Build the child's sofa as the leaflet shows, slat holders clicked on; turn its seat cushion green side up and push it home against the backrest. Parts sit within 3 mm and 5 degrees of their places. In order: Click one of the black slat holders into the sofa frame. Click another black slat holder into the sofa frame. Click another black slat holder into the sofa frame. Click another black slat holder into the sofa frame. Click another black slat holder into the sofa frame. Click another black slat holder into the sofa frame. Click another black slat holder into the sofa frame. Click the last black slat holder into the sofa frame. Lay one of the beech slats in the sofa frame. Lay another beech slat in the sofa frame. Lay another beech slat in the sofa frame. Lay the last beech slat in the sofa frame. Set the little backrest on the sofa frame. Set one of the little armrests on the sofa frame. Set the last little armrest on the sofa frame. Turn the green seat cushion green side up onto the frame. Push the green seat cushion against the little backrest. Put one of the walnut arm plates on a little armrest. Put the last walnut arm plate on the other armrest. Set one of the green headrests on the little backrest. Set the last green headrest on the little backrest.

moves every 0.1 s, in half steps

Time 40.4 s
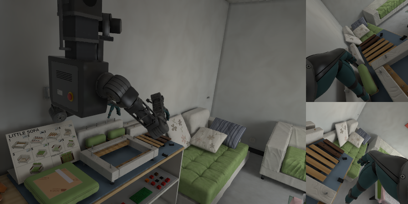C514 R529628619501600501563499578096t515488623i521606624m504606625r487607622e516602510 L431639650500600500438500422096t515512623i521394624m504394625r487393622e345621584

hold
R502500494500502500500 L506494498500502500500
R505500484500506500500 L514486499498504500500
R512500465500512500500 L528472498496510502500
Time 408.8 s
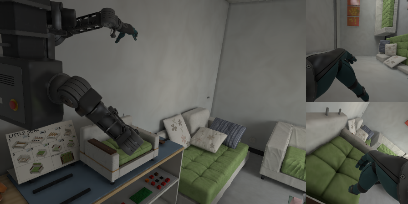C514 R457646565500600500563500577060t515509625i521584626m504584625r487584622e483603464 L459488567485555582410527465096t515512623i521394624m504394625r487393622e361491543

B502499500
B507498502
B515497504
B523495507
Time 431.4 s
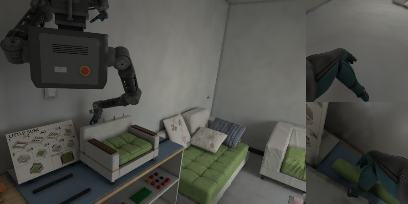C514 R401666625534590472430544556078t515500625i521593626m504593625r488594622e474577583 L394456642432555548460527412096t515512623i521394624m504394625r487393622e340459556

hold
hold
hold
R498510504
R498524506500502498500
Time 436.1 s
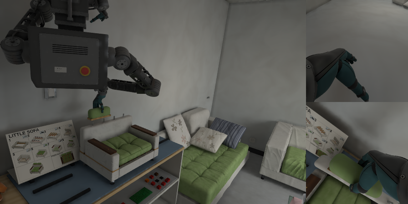C514 R412617603527594479427534559055t515514623i520583625m504584626r487582622e506560581 L394456642432555548460527412096t515512623i521394624m504394625r487393622e340459556

R502504494
hold
hold
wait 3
R499502490504498506500
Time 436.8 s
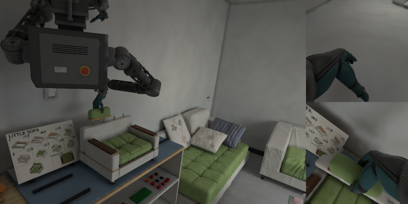C514 R412617603527594479427534559055t515514623i520583625m504584626r487582622e506560580 L394456642432555548460527412096t515512623i521394624m504394625r487393622e340459556

R495504480507498511500
R497508480505498508500
R497512492504498504500
R500518500
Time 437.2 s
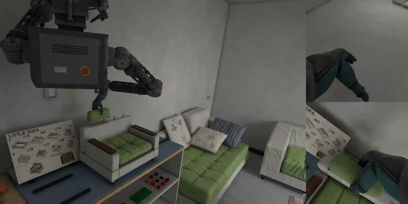C514 R412619600523596482425529559055t515514623i520583625m504584626r487582622e509560578 L394456642432555548460527412096t515512623i521394624m504394625r487393622e340459556

R500526500
R500530502
R500532500
R500528500
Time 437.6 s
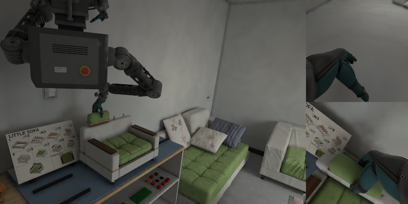C514 R412624601523596483424528559055t515514623i520583625m504584626r487582622e508561577 L394456642432555548460527412096t515512623i521394624m504394625r487393622e340459556

R500526500
R500518500
R500512500
hold
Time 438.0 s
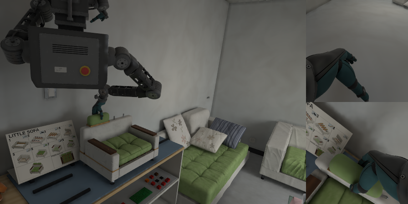C514 R412628601522596483424528559055t514513623i520583625m504583626r487582621e508562576 L394456642432555548460527412096t515512623i521394624m504394625r487393622e340459556

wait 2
R502506498t499522497i501484498m500490497r501494499
R502502498t500505500i500496500m500498500r500499500
Rt500498500i500502500m500502500r500502500
Rt500497500i499504500m500504500r500504500
Rt500493500i500506500m500506500r500507500
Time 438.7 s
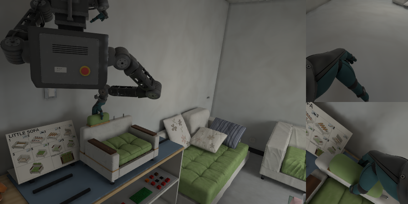C514 R412628600523596483424528559061t514510623i520586625m504586626r487585621e508562576 L394456642432555548460527412096t515512623i521394624m504394625r487393622e340459556

Rt500487501i500511500m500511500r500511500
Rt501489501i501508500m500507500r500508500
Rt501495501i501503500
Rm500499500
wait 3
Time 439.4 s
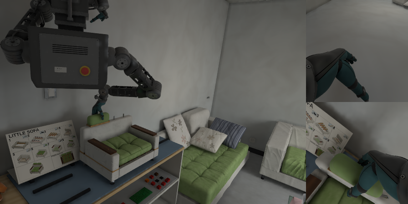C514 R412628600523596483424528559079t515500625i521594626m504593626r487594622e508562576 L394456642432555548460527412096t515512623i521394624m504394625r487393622e340459556

hold
R500484500
R502464500
R502438500
R500424504
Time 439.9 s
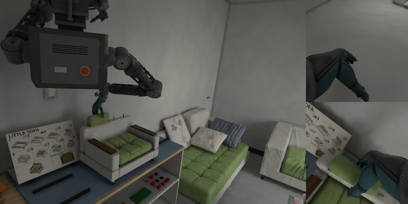C514 R412622600523596483424528559078t515500625i521593626m504593626r487594622e509560577 L394456642432555548460527412096t515512623i521394624m504394625r487393622e340459556

R493424518
R489440537
R484468565e476492532
R480492585
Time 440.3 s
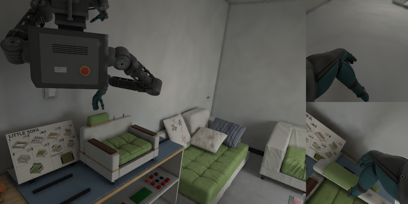C514 R410610607523596483424528559078t515500625i521593626m504593626r487594622e507558582 L394456642432555548460527412096t515512623i521394624m504394625r487393622e340459556

R481504579
R486506555
R494502530
R497500512
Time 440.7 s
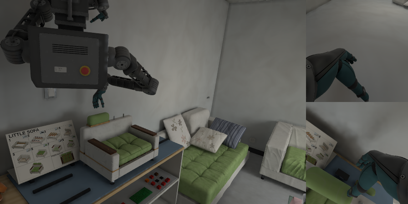C514 R407611619523596483424529559078t515500625i521593626m504593626r487594622e501559586 L394456642432555548460527412096t515512623i521394624m504394625r487393622e340459556

hold
hold
B500499500
B504493500
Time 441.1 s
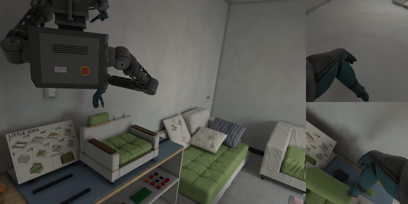C514 R407611620522596483424528559078t515500625i521593626m504593626r487594622e501559586 L394456642432555548460527412096t515512623i521394624m504394625r487393622e340459556

B512483500
B521470500
B528458500
B532450500
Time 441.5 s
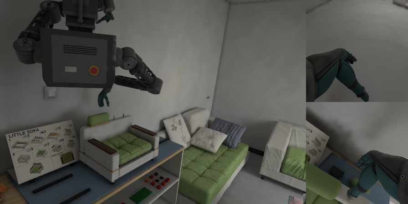C514 R417611632523596483424528559078t515500625i521593626m504593626r487594622e509559596 L403456654432555548460527412096t515512623i521394624m504394625r487393622e348459566

B535446500
B536447500
B534450500
B528457500
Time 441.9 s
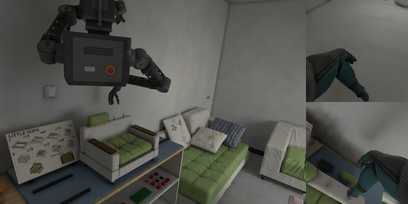C514 R433610652523596483424528559078t515500625i521593626m504593626r487594622e525559616 L419456674432555548460527412096t515512623i521394624m504394625r487393622e364459586

B521467500
B514480500
hold
hold
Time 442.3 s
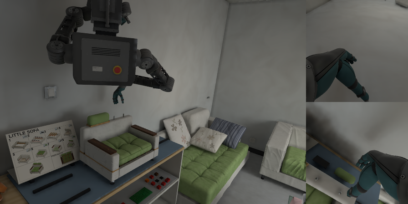C514 R438610659522596483424528559078t515500625i521593626m504593626r487594622e532559625 L425456681431555548460527412096t515512623i521394624m504394625r487393622e372459595

hold
hold
hold
hold
R500512504498500498500
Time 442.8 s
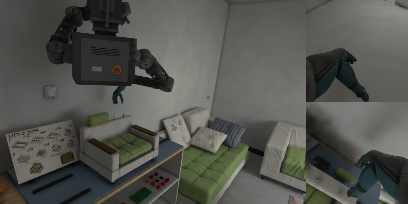C514 R438611658523596483424528559078t515500625i521593626m504593626r487594622e532559624 L424456680432555548460527412096t515512623i521394624m504394625r487393622e371459594

R497530508
R495556516494502494500
R493576522493502491500
R490592527493502491500
